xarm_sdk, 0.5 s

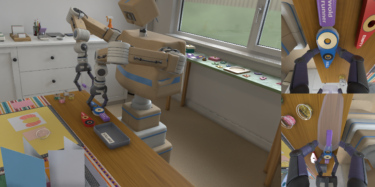R 302 -161 82, 0 28 -96, -100 1 0, 55, tips 0 -35 146, 0 36 146. L 301 -5 23, -1 -18 -98, 100 -1 -1, 41, tips 0 28 146, 0 -29 146. Base. Camera 825 1103 620, -55 -75 -38, -82 56 8
right.set_servo_cartesian([301.8, -160.6, 82.2, 179.9, 16.0, -90.5])
right.set_gripper_position(368)
right.move_thumb(0.0, -35.0, 145.5)
right.move_index(0.0, 36.2, 146.1)
left.set_servo_cartesian([301.2, -5.5, 23.3, -179.6, 10.4, 89.4])
left.set_gripper_position(275)
left.move_thumb(0.0, 28.2, 145.7)
left.move_index(0.0, -29.2, 146.3)
base.move(0.0, 0.0, 0.0)

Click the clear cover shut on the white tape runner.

right.set_servo_cartesian([301.8, -160.6, 82.3, 179.9, 15.9, -90.5])
right.set_gripper_position(268)
right.move_thumb(0.0, -1.0, 133.8)
right.move_index(0.0, -12.1, 126.1)
left.set_servo_cartesian([301.2, -5.4, 20.0, -179.6, 10.5, 89.4])
left.set_gripper_position(371)
left.move_thumb(0.0, 37.7, 146.0)
left.move_index(0.0, -37.6, 146.6)
